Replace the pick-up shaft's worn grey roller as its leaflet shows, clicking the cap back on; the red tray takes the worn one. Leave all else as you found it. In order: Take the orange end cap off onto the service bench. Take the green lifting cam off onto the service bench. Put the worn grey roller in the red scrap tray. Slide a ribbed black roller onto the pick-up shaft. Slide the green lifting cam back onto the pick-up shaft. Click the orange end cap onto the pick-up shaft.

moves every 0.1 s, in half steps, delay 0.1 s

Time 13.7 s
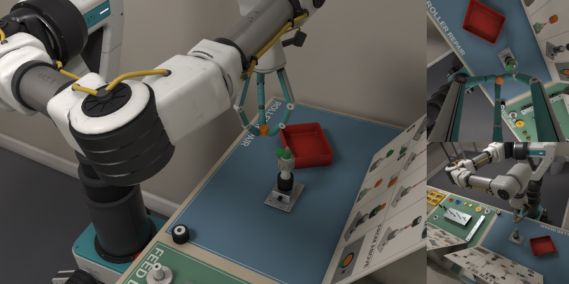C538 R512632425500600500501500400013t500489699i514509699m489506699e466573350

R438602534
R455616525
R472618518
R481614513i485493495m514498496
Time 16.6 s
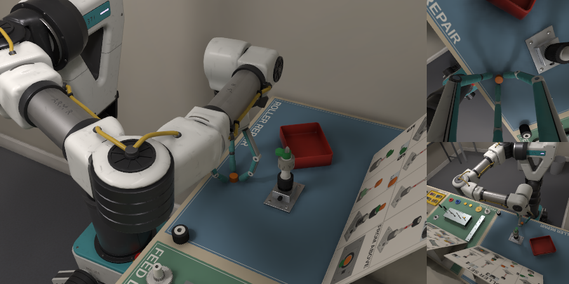C538 R498668432500600500501500400031t500478699i519511699m481511700e466592350

R512384495e498434493
R523372491
R542374478
R560384469
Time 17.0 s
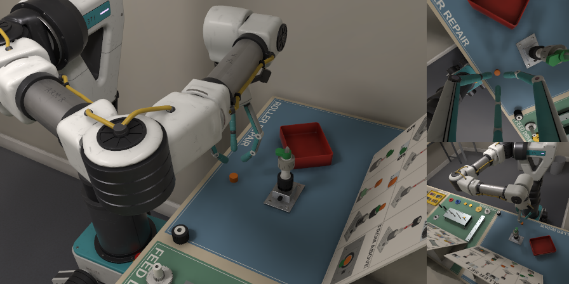C538 R500651431500600500501500400032t500477699i519511699m481511700e466583350

R584410456
R600438448
R602472447
R591500454
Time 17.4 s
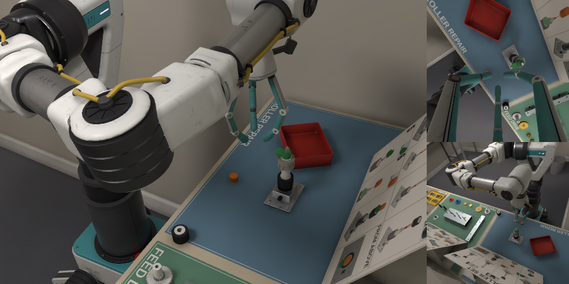C538 R512634424500600500501500400032t500477699i519511699m481511700e466574350

R563522469
R534536484
R511542496
R503538500
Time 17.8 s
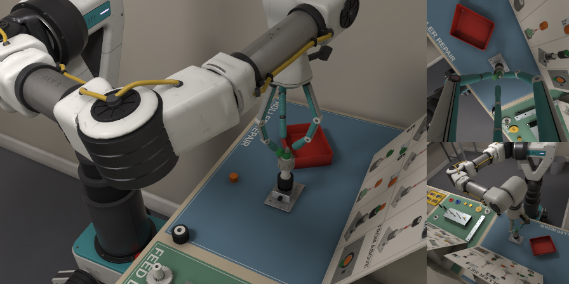C538 R524636418499600500501500400032t500477699i519511699m481511700e468576351

R500526503
hold
hold
Rt500502500i498499500m503498500
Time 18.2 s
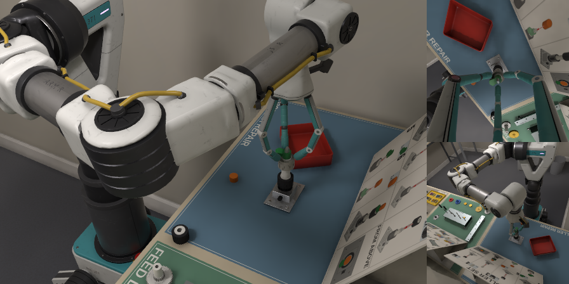C538 R525642417500600500501500400032t500477699i519511699m481511700e468579351

Rt500504500i496498500m505497500
Rt500504500i496498500
Rt500504500i496498500m505497500
Rt500504500i496498500m505497500
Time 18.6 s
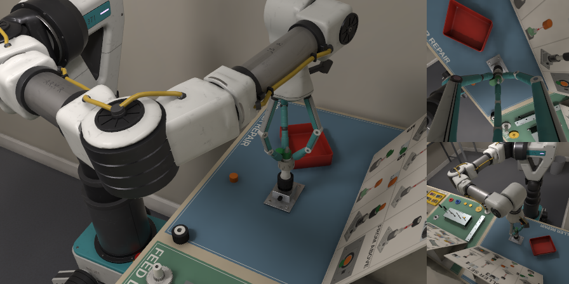C538 R525642418500600500501500400024t500481699i516509699m485509700e468579351

Rt500504500i496498500m505497500
Rt500504500i496498500m505497500
Rt500501500i498499500m503498499
Rt500505498i493496497m508495496
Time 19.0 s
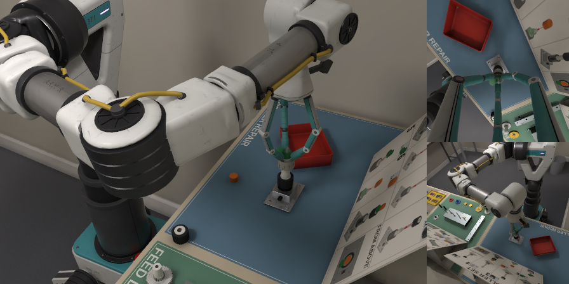C538 R525642418500600500501500400016t500485700i513507700m488507700e468579351

Rt500509497i488493495m513492494
Rt500510496i486492494m515491493
hold
Ri486494495
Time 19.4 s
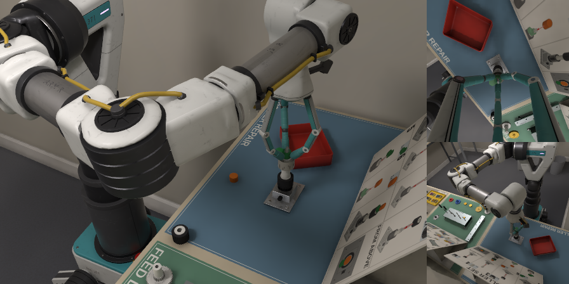C538 R525642418500600500501500400014t500486699i512506699m489507699e468579351

Rm514491494
hold
hold
R497480503t500509497i485493494m516490493
R497462503
